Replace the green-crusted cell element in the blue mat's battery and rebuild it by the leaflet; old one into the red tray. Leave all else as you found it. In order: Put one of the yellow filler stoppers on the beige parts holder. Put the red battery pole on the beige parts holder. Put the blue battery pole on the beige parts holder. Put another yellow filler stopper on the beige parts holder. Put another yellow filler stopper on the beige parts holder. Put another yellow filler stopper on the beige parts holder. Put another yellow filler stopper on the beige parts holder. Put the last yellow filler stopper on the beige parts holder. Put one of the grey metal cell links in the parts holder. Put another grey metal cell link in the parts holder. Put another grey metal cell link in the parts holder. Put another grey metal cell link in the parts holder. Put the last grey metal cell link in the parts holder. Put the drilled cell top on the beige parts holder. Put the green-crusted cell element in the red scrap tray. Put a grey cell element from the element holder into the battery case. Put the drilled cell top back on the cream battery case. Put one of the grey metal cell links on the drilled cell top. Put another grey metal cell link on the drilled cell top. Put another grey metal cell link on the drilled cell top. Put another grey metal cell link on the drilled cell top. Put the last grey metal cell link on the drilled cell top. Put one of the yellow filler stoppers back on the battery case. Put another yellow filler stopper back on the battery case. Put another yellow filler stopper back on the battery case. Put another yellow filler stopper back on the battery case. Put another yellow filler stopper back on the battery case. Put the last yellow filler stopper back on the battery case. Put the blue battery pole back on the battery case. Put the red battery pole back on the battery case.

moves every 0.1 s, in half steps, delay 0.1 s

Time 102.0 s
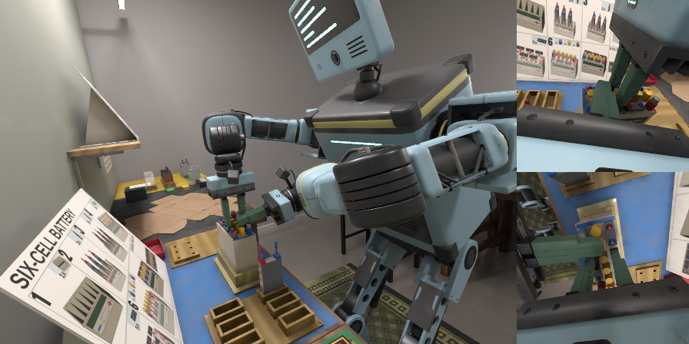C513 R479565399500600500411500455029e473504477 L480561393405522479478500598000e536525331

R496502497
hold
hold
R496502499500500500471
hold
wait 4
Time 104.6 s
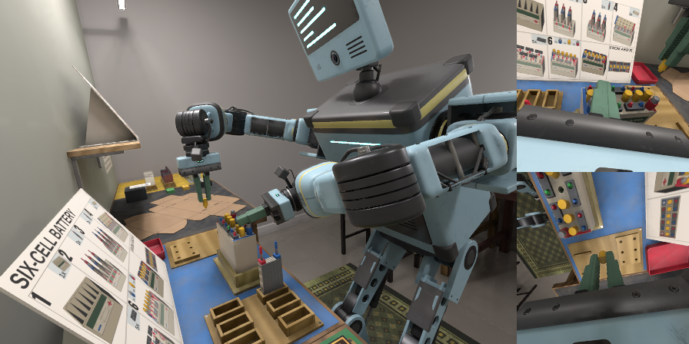C513 R451554422500600500411500455012e475501497 L479560393406525479479501598000e536524331

R422510570500498500500e504514535 L479490541
R426530567e503516529 L476498545
R432552558e500524522 L477498539
R449576542 L486500522
R467594529 L495502507
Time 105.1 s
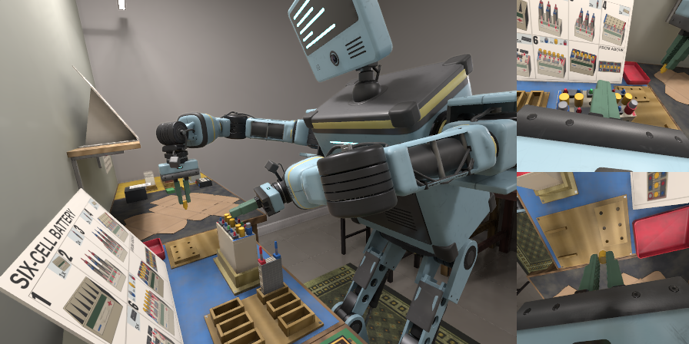C513 R432565438501600500411501454012e475508503 L474559403406526479478500598000e532525340

R481604515
R491604507500502502500
R498592502
R500568500
R500538500
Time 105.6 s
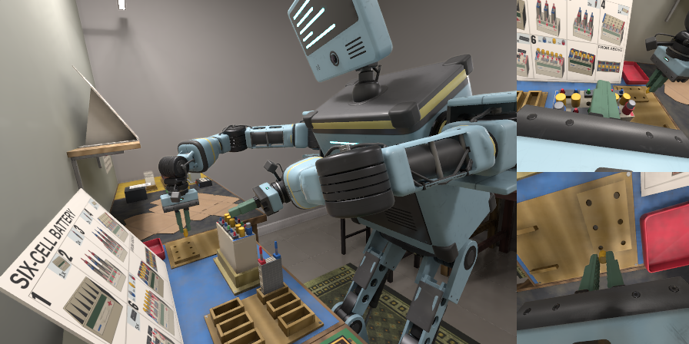C513 R430588440500600500411500454012e474517503 L474559403406526479479500598000e532525340

hold
hold
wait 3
R502500498 L500502500
R504500499
hold
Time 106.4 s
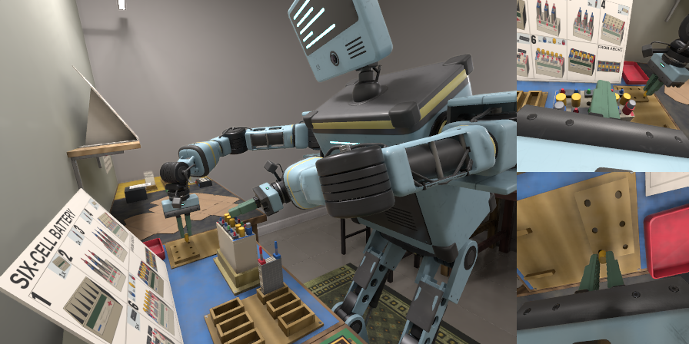C513 R430591440500600500411500454012e474519503 L474559403406526479479500598000e532525340

hold
hold
R501506504
R503512507
R503516505
R502514502
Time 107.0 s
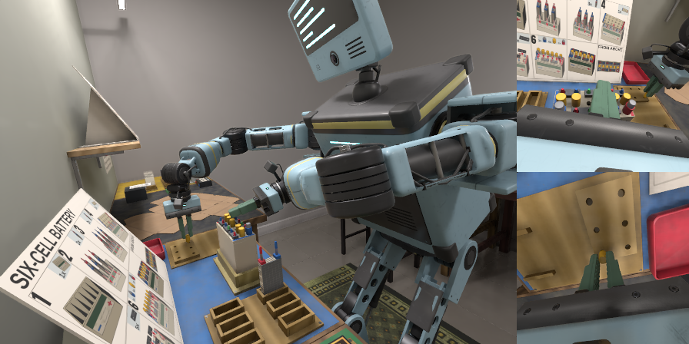C513 R431593441500600499411500454012e474520504 L474559403406526479479500598000e532525340

R500510502
hold
hold
R500504502500500500511
hold
hold
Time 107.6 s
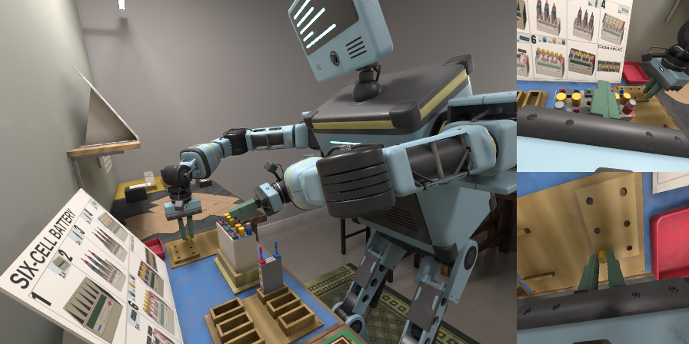C513 R431594441500600499411500454022e474521504 L474559403406526479479500598000e532525340

hold
R500494498 L500502500
R500470498 L500508500
R500444498500502500500e502470502 L502516502e499502506
R502430498500514500500e502462502 L502518502
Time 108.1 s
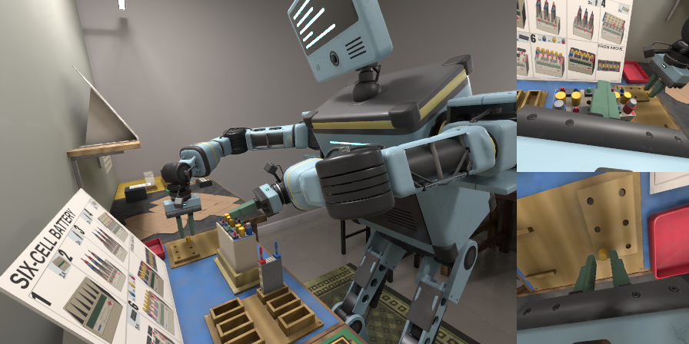C513 R431589441500600499411500454023e474520504 L474560403406526479479500598000e532526340

R504430499500526500500 L502516500
R509432495500532498500 L502522500
R513432492500534498500 L500526500
R523438485500534498500 L500528500
R529444482502534500500
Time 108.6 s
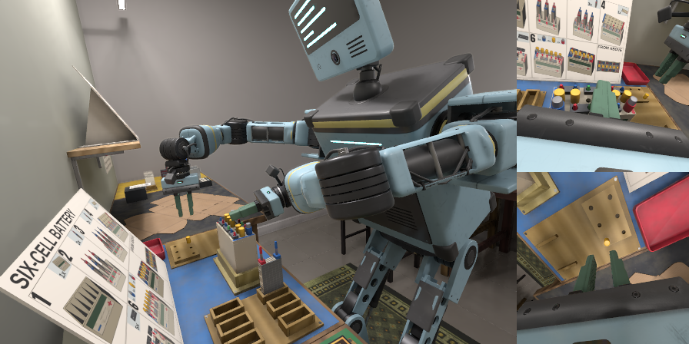C513 R434570440500600499402500479023e475511506 L474561403405522479478499598000e532527341

R538454476502536500500
R548464469500536498500
R554478468500534498500
R556488467500534500500e501484492
R556496465500536500500e500486490
